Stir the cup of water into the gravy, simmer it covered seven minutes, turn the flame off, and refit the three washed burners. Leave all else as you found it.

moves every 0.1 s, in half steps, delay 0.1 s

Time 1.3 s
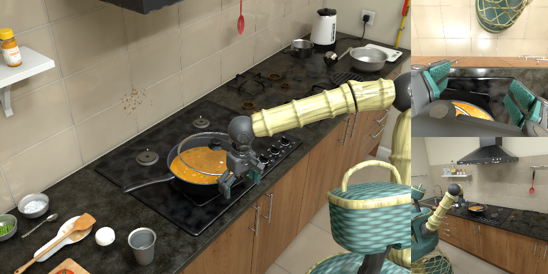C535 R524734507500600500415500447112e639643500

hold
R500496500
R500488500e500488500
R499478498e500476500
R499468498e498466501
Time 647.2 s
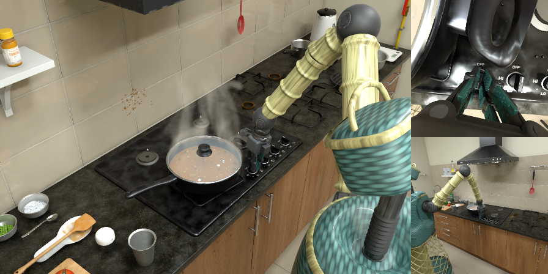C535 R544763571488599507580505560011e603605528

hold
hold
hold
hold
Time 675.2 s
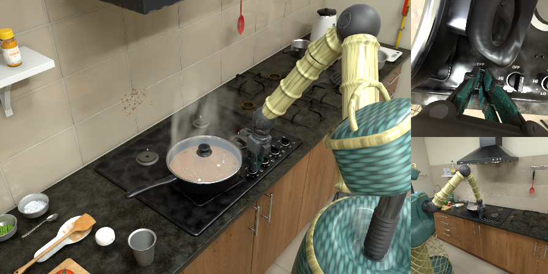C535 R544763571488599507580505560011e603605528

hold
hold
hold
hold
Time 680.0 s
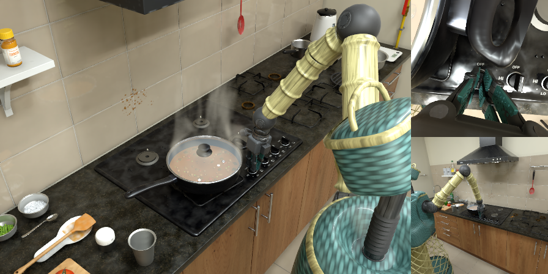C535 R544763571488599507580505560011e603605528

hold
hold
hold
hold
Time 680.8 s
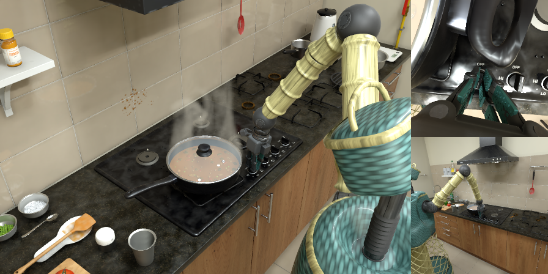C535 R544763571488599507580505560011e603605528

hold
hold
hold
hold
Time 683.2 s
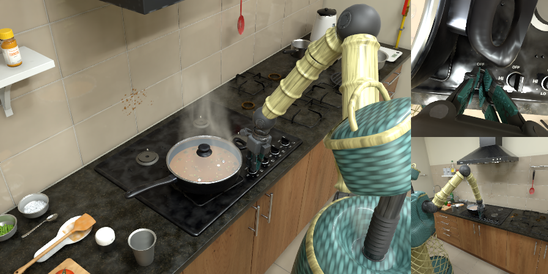C535 R544763571488599507580505560011e603605528

hold
hold
hold
hold
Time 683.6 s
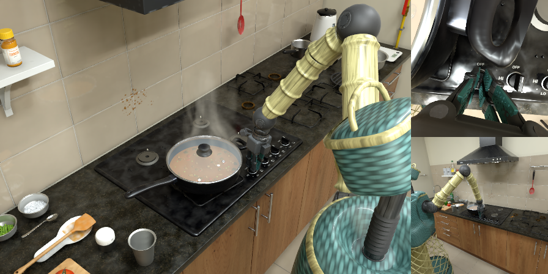C535 R544763571488599507580505560011e603605528

hold
hold
hold
hold
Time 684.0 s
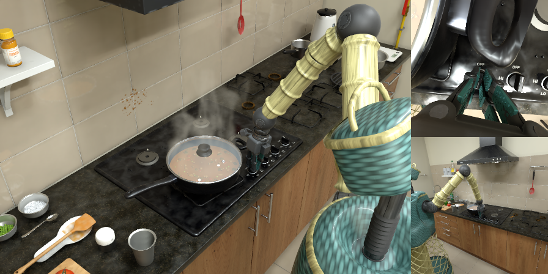C535 R544763571488599507580505560011e603605528

hold
hold
hold
hold
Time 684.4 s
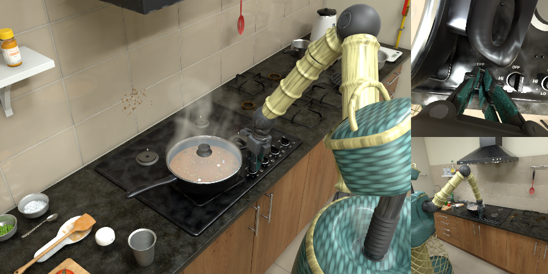C535 R544763571488599507580505560011e603605528

hold
hold
hold
hold
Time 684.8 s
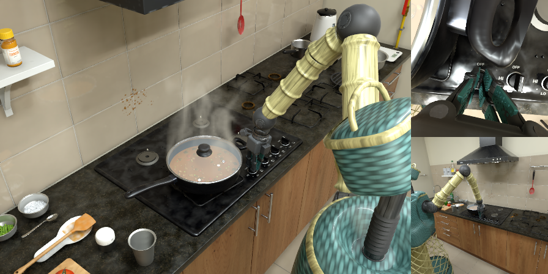C535 R544763571488599507580505560011e603605528

hold
hold
hold
hold
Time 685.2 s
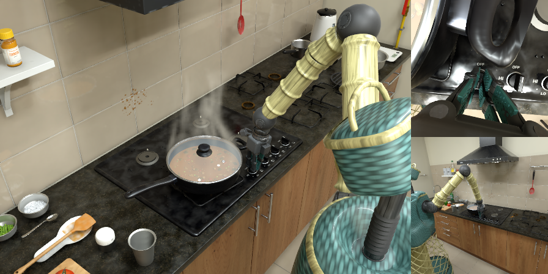C535 R544763571488599507580505560011e603605528

hold
hold
hold
hold
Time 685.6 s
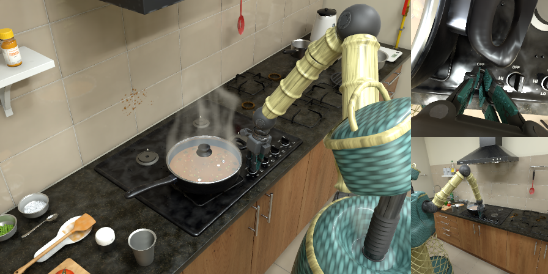C535 R544763571488599507580505560011e603605528

hold
hold
hold
hold
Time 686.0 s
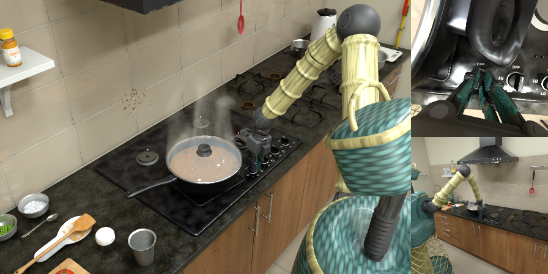C535 R544763571488599507580505560011e603605528

hold
hold
hold
hold
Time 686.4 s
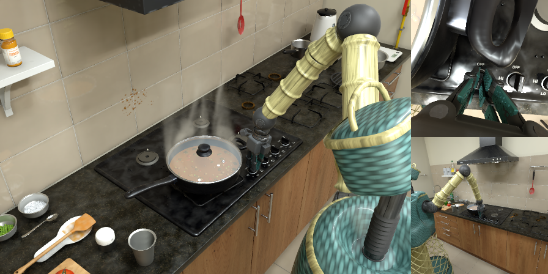C535 R544763571488599507580505560011e603605528

hold
hold
hold
hold
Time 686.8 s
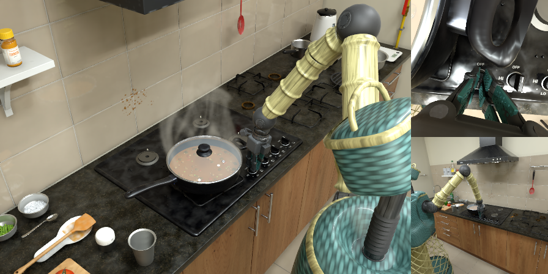C535 R544763571488599507580505560011e603605528

hold
hold
hold
hold
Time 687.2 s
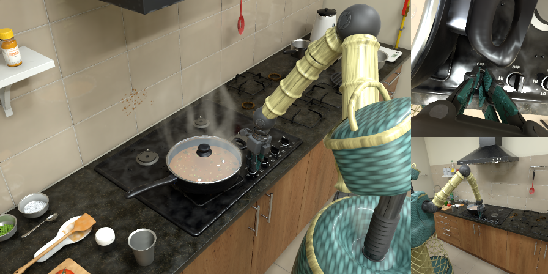C535 R544763571488599507580505560011e603605528

hold
hold
hold
hold
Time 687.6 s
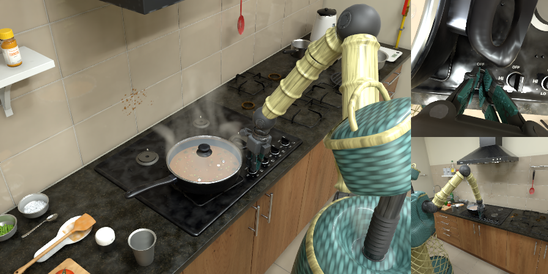C535 R544763571488599507580505560011e603605528

hold
hold
hold
hold
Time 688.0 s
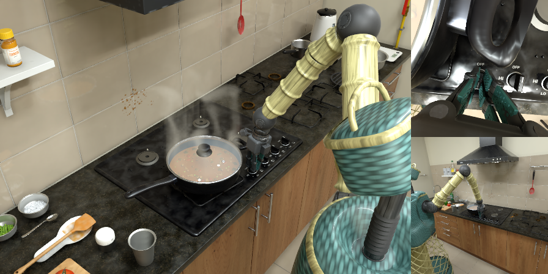C535 R544763571488599507580505560011e603605528

hold
hold
hold
hold
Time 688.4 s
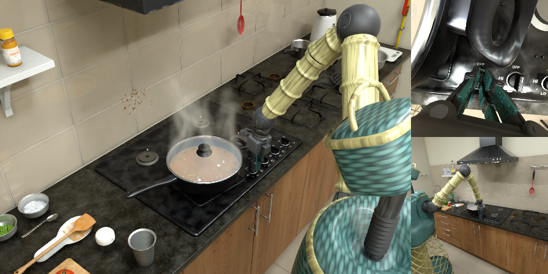C535 R544763571488599507580505560011e603605528

hold
hold
hold
hold
